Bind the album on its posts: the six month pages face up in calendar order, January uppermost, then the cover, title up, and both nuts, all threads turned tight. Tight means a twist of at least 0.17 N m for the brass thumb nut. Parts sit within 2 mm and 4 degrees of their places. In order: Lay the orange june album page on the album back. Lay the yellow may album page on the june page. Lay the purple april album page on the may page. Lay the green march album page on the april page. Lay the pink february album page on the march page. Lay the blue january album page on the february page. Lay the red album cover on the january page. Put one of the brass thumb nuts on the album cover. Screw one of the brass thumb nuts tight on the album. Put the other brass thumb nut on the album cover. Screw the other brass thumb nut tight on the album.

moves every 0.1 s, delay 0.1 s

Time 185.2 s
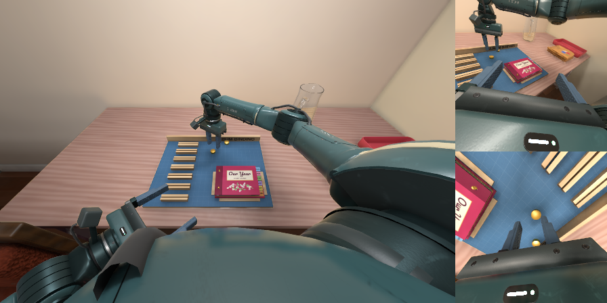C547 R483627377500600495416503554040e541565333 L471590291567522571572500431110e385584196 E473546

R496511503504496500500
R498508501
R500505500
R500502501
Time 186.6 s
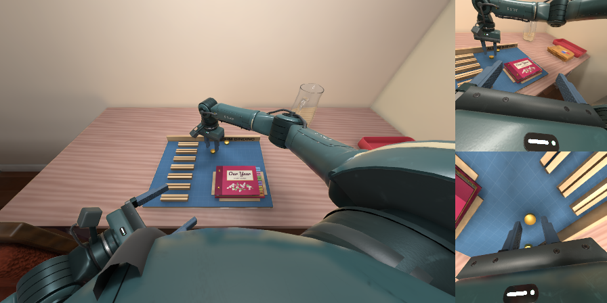C547 R482634377500600500413500549040e541568332 L471590291567522571572500431110e385584196 E473546

R500511500
R500510500
R500507500
hold
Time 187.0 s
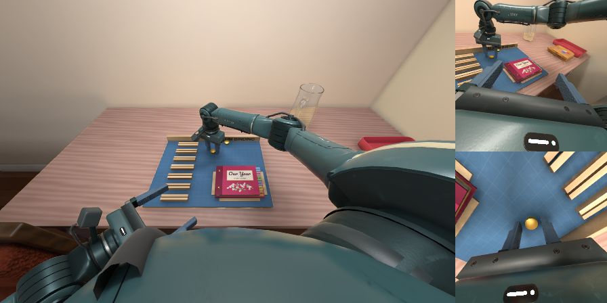C547 R482638377500600500413500549040e540569332 L471590291567522571572500431110e385584196 E473546

hold
R500500500500500500497
hold
R500500500500500500497
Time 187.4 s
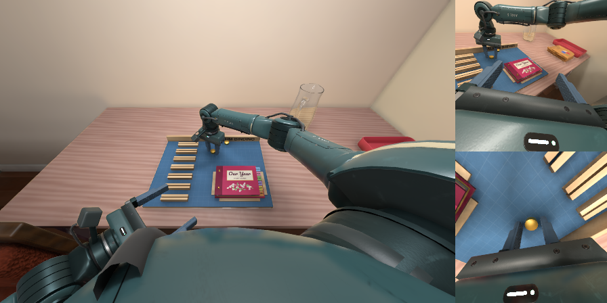C547 R482639377500600500413500549037e540569332 L471590291567522571572500431110e385584196 E473546

R500500500500500500497
R500500500500500500497
R500500500500500500497
R500500500500500500497
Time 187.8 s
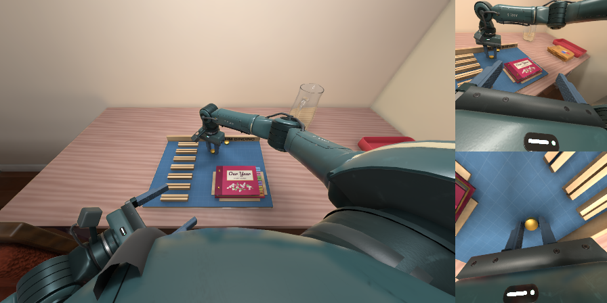C547 R482639377500600500413500549031e540569332 L471590291567522571572500431110e385584196 E473546

R500500500500500500497
R500500500500500500497
R500500500500500500497
R500500500500500500497
